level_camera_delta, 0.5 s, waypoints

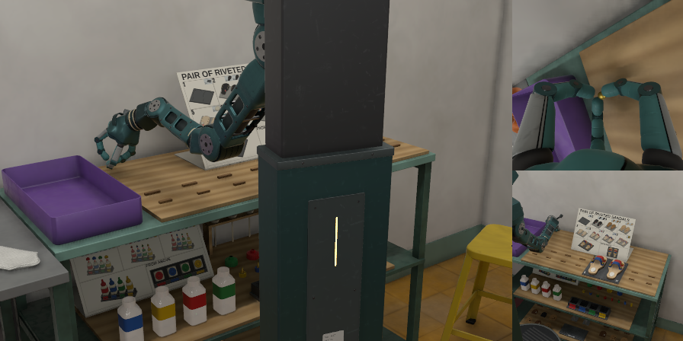R -428 591 1826, -48 86 18, 81 52 -29, 13, tips 0 -14 136, 13 8 138, -13 8 138. Base. Camera 636, 0 32 95, 100 1 0

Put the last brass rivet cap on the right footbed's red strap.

R578475422500500500487t500500500i494496494m507496494 B500500500
